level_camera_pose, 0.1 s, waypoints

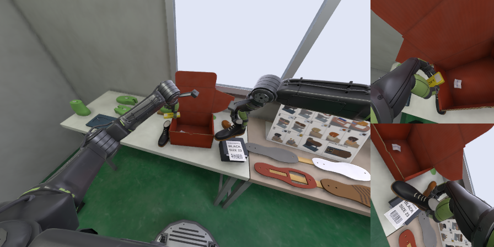R 248 398 399, 25 96 -14, -27 21 94, 27, tips 15 25 124, 24 68 125, 7 66 125, -10 43 56, -22 42 51. L -57 432 510, 0 100 0, 11 0 -99, 29, tips 16 -25 124, 24 -69 125, 6 -69 125, -10 -43 56, -22 -42 51. Base. Camera 608, 0 70 71, 100 0 0
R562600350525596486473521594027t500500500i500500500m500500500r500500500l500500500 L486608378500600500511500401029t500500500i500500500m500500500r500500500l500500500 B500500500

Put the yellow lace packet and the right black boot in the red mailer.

R562599350525596486473521594012t503525492i498487497m499487495 L495609378501600500497500400015t500487497i499506499m500507498
